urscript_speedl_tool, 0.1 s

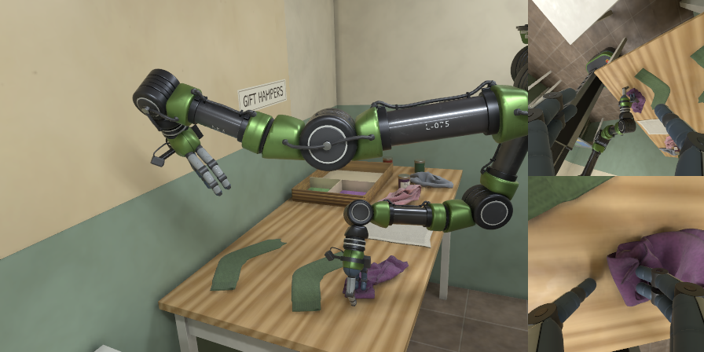R 209 695 1053, 7 99 14, 45 -16 88, 50, tips 0 -34 146, 12 33 147, -12 33 146. L -135 283 889, 47 88 -2, -36 21 91, 100, tips 0 59 145, 12 -58 147, -12 -58 147. Base. Camera 1500, -2 29 96, 100 8 0

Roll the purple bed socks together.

speedl(in_tool([0.000, 0.000, 0.000, 0.00, 0.00, 0.00]), a=5) # right
rq_move(153) # right
set_thumb([0.000, 0.000, 0.000]) # right
set_index([0.000, 0.000, 0.000]) # right
set_middle([0.000, 0.000, 0.000]) # right
speedl(in_tool([0.000, 0.000, 0.000, 0.00, 0.00, 0.00]), a=5) # left
rq_move(52) # left
set_thumb([0.000, 0.000, 0.000]) # left
set_index([0.000, 0.000, 0.000]) # left
set_middle([0.000, 0.000, 0.000]) # left
set_base([0.000, 0.000, 0.00])
